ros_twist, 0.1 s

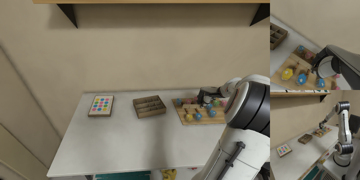R 614 -339 114, 6 -1 -100, 100 -8 6, 0, tips 21 58 177, 34 76 178, 9 77 177, -14 57 88, -30 57 79. Base. Camera 28 150 699, 80 -4 -60, -5 -100 0

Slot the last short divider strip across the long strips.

twist: {linear: {x: 0.014, y: 0.208, z: 0.036}, angular: {x: 0.00, y: 0.00, z: -0.59}}
gripper: {position: 0.000}
thumb: {thumb_x: 0.000, thumb_y: 0.000, thumb_z: 0.000}
index: {index_x: 0.000, index_y: 0.000, index_z: 0.000}
middle: {middle_x: 0.000, middle_y: 0.000, middle_z: 0.000}
ring: {ring_x: 0.001, ring_y: 0.010, ring_z: -0.014}
little: {little_x: -0.007, little_y: 0.008, little_z: -0.014}
cmd_vel: {linear: {x: 0.000, y: 0.000}, angular: {z: 0.00}}
